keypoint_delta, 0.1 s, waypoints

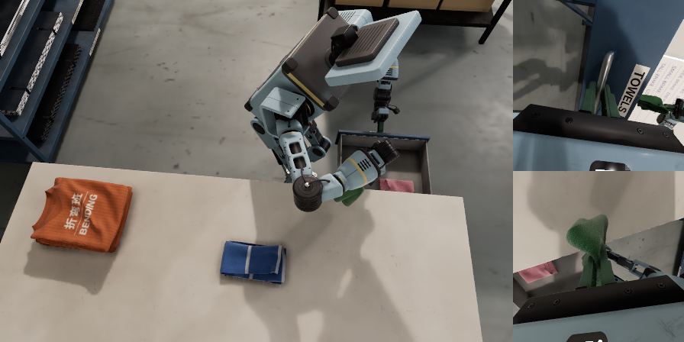R 344 1419 695, -31 95 2, -95 -31 9, 9. L 568 1734 1081, -8 33 -94, -3 -94 -33, 12. Base. Camera 2418, -2 89 46, 100 3 0

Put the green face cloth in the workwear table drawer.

R486502545495498501504501500 L501500500498505502497495498 B500500500
